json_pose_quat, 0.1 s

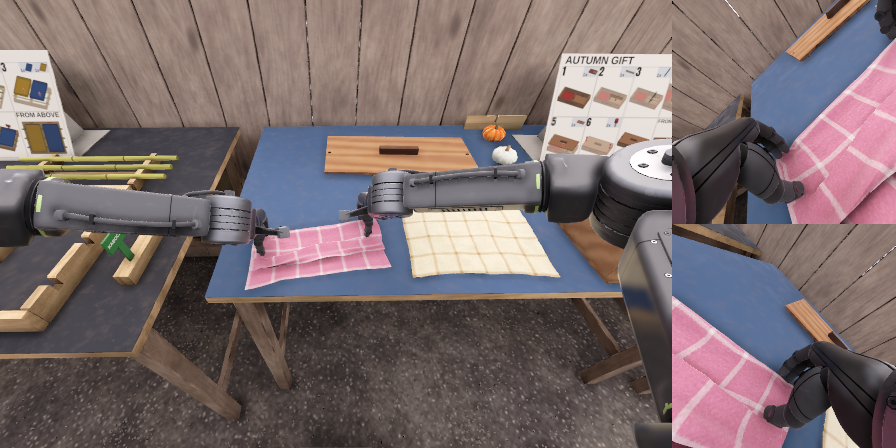R 582 -67 19, 4 0 -100, 99 11 4, 40, tips 12 13 104, 18 66 105, 3 65 105, -11 66 102, -23 68 92. L 528 162 20, 4 1 -100, -99 -11 -4, 39, tips 12 -13 104, 18 -65 105, 3 -65 105, -11 -66 102, -23 -68 92. Base. Head 0 46. Camera 135 1 483, 69 0 -72, 0 -100 0
{"right": {"position": [0.582, -0.067, 0.019], "rotation": [0.013, 0.666, 0.746, 0.015], "gripper": 0.040, "thumb": [0.012, 0.013, 0.104], "index": [0.018, 0.066, 0.105], "middle": [0.003, 0.065, 0.105], "ring": [-0.011, 0.066, 0.102], "little": [-0.023, 0.068, 0.092]}, "left": {"position": [0.528, 0.162, 0.020], "rotation": [0.017, -0.746, 0.666, -0.015], "gripper": 0.039, "thumb": [0.012, -0.013, 0.104], "index": [0.018, -0.065, 0.105], "middle": [0.003, -0.065, 0.105], "ring": [-0.011, -0.066, 0.102], "little": [-0.023, -0.068, 0.092]}, "base": [0.000, 0.000, 0.000], "head": [0.000, 0.800]}

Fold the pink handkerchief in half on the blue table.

{"right": {"position": [0.582, -0.068, 0.018], "thumb": [0.013, 0.013, 0.104]}, "left": {"position": [0.528, 0.162, 0.017], "gripper": 0.040, "thumb": [0.013, -0.013, 0.104], "ring": [-0.011, -0.065, 0.102]}}
